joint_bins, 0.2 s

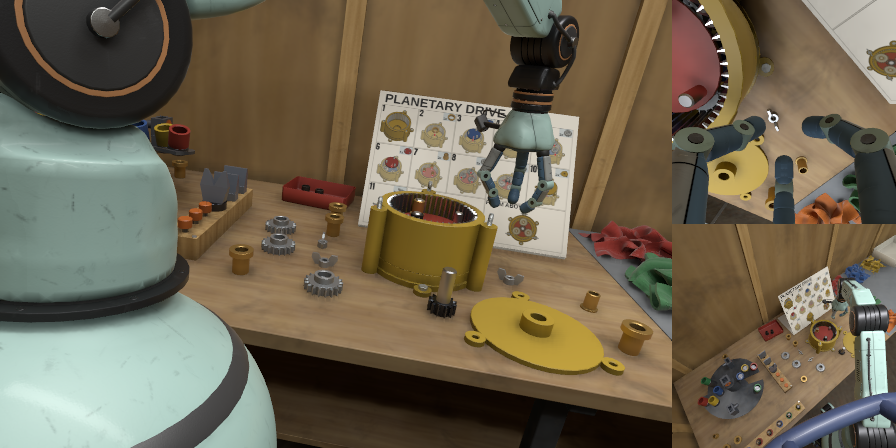R joints 42 47 66 4 57 35, 458 -439 135, 2 -6 -100, 18 -98 6, 38, tips 0 -27 147, 23 13 146, -24 14 146. Torso joints 268. Base. Camera -334 -211 342, 93 7 -35, 12 -99 12

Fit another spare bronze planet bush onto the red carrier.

145 144 112 134 133 115 72 128 128 128 128 128 128 127 129 128 128 128 128 128
